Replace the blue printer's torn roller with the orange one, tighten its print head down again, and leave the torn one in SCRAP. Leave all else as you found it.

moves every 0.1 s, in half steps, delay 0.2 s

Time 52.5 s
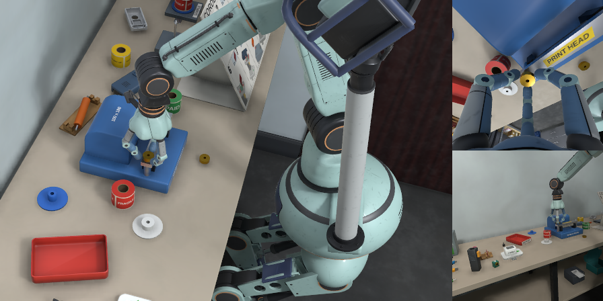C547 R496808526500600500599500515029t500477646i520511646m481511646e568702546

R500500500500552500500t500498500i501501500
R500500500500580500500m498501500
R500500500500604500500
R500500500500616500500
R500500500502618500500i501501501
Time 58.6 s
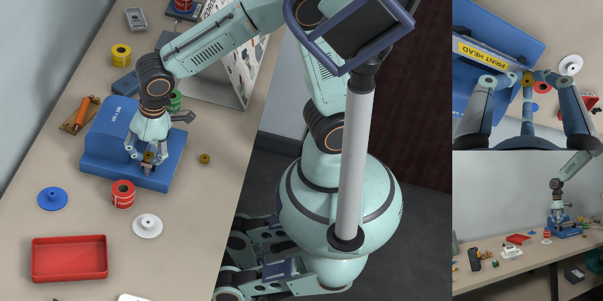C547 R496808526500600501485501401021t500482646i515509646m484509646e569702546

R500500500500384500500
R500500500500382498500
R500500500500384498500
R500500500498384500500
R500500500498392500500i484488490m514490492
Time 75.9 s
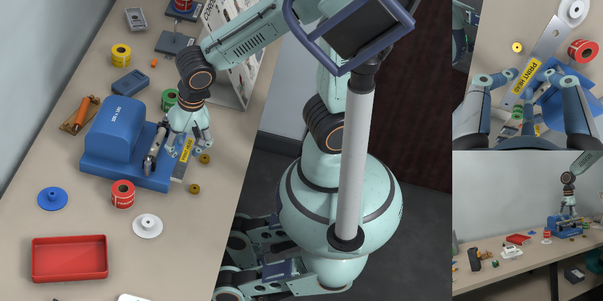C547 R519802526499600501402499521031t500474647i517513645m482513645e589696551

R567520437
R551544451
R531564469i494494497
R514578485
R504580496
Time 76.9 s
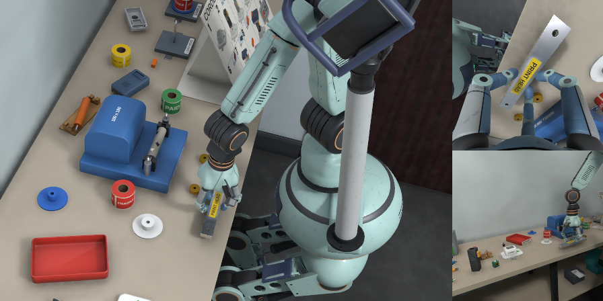C547 R537828509500600500402500521031t500474647i517513646m482513645e579698545

R500510500
hold
hold
hold
Rt500505499i498497499m502497499
Rt500499500i500499500m500500501
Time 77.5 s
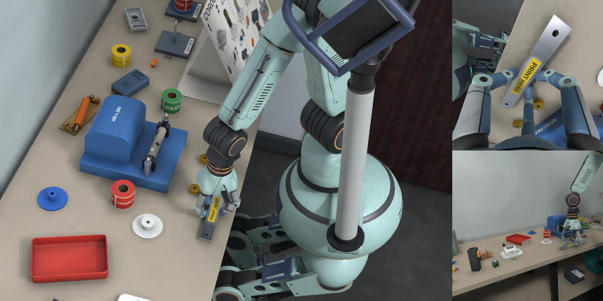C547 R537832509500600500402500521031t500474647i517513646m482513645e575699543

Rt500498500i502501500m498501500
Rt500496500i504502500m496502500
Rt500493499i509504500m492504500
Rt500495499i509503500m492503500
Rt500498500i507502501m494502501
Rt500501500i504500501
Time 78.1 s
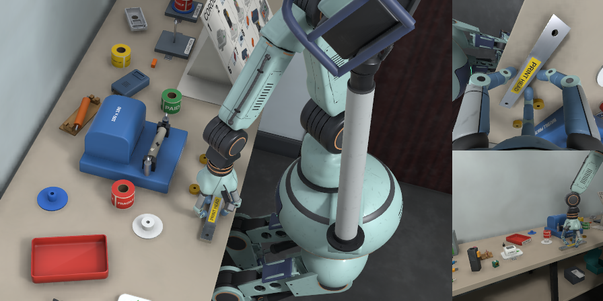C547 R537832509500600500402500521040t500468647i521515646m478515646e575699543

Rm498500501
hold
R500494500
R500480500
R500460500
R500436500
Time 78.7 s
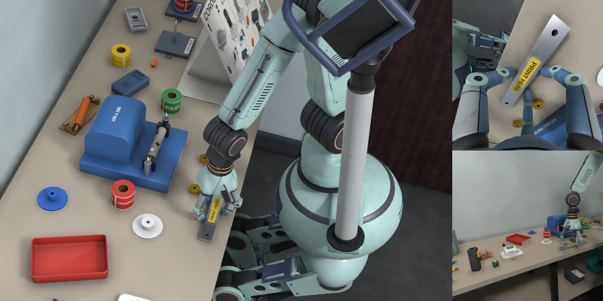C547 R537831509500600500402500521050t500467647i528516647m472517647e576699543

R496420504
R489416511
R473428525
R451444547
R433468563
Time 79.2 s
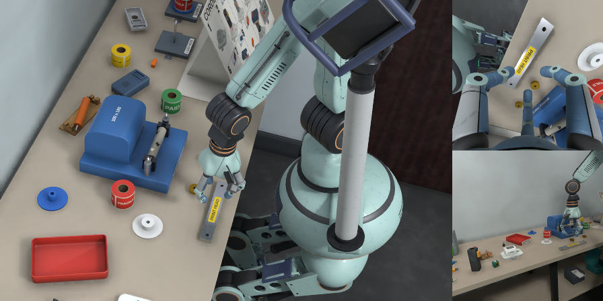C547 R536814510500600500402500521050t500467647i528516647m472517647e589696552

R424488570
R420498576
R420502576
R422502574
R424502572
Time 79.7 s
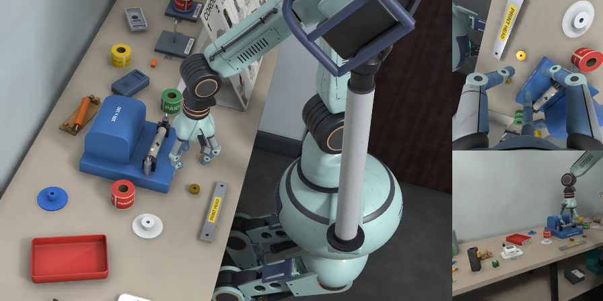C547 R519805527500600499402501521050t500467647i528516647m472517647e588696551

R437510560
R453524543
R471538527
R487546513
R498544504
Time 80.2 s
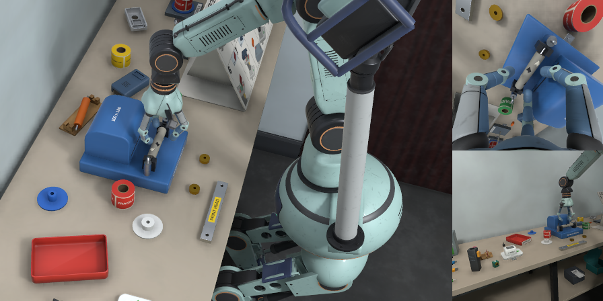C547 R501807544501600500402501521050t500467647i528516647m472517647e574699550

R500534500
R500518500
R500508500
hold
hold
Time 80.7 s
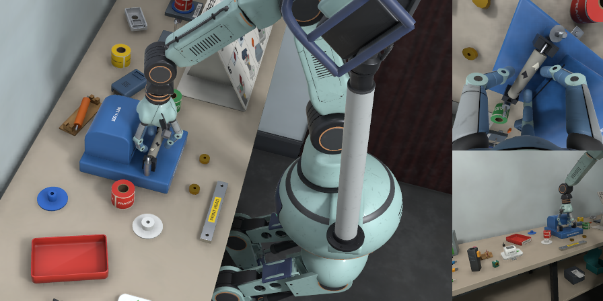C547 R499817546500600500402500521050t500467647i528516647m472517647e568702550

hold
Rt500512500i489494500m511493500
hold
Rt500513500i489493500m511493500
Rt500502499i498498498m503498498
Rt500504497i496497496m505497496
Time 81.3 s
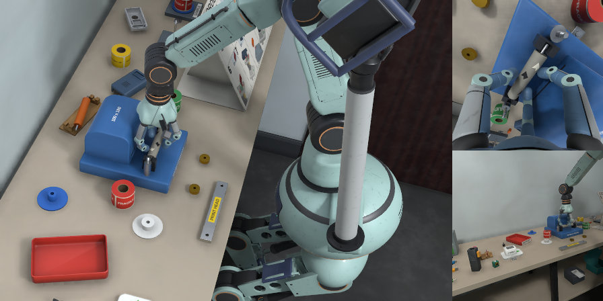C547 R499817546500600500402500521033t500476647i521513647m479512647e568702550

Rt500508495i492494494m508494494
R500494500
R500486500t500509496i493495497m506494497
R500470500i495495498
R500452500m504494498
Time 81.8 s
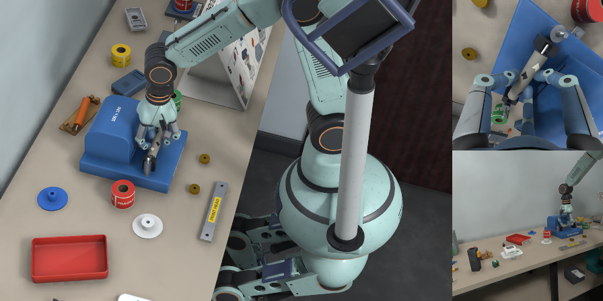C547 R499817546500600500402500521025t500477646i516511644m484510645e568702550

R498434496500502500500i496494499
R495422491500504500500
R485430470500512500500
R468450440500524500500
R457474415500532498500i497493497m504493498
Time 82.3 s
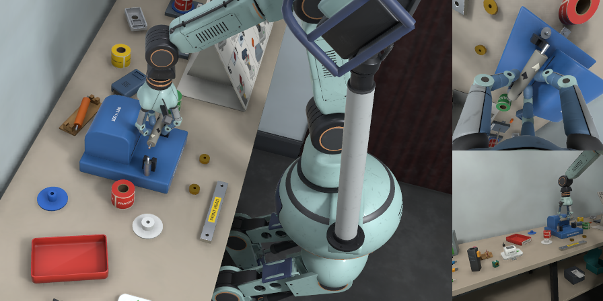C547 R498802545500600500402500522025t500477646i516511645m484510645e575699550

R452492406500536500500
R452500402498538500500
R452502402498536500500
R450502402500536502500
R452502402500538502500
